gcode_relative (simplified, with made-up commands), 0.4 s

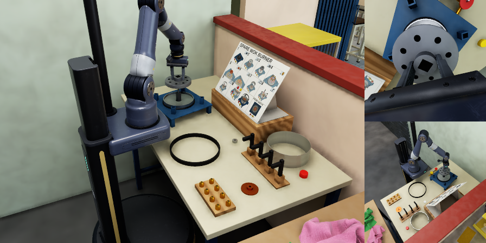R 379 255 211, 0 0 -100, -77 63 0, 48. Base. Camera -369 -1248 965, 39 76 -53, 88 -47 -2

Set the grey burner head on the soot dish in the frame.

G91 G1 X-0.9 Y-1.1 Z-9.8 A-0.1 B-0.2 C0.0 S38.1
